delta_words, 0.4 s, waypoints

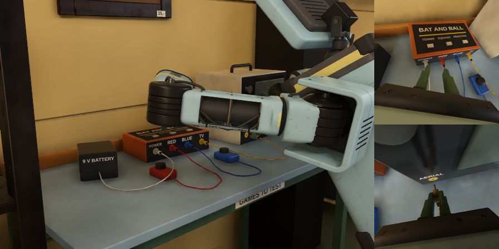R 280 404 1560, -36 86 36, 71 0 71, 12. L -65 306 1308, -15 71 69, 98 -1 21, 31. Base. Camera 451, 0 22 97, 100 1 0

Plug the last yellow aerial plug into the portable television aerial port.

R left 16 away 16 tipaway 0 close 12 L left 1 tipaway 0 B500500500
